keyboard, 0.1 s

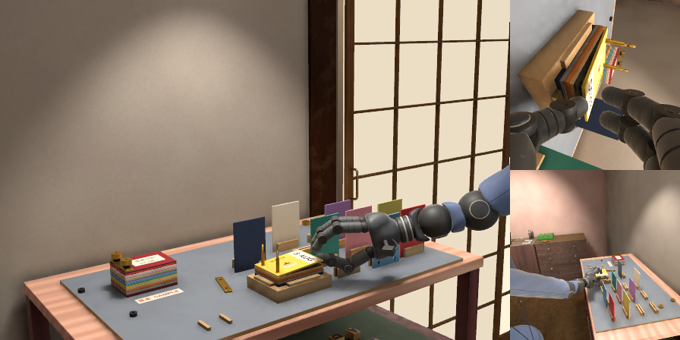R 143 461 1353, -97 25 5, -25 -96 -13, 13, tips 0 -19 176, 15 17 178, -15 17 178. Base. Camera 552, 0 20 98, 100 2 0

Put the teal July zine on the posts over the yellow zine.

> d3 f3 w1 e1 z4 thumb 0 -4 1 index 0 3 0 middle 0 3 1
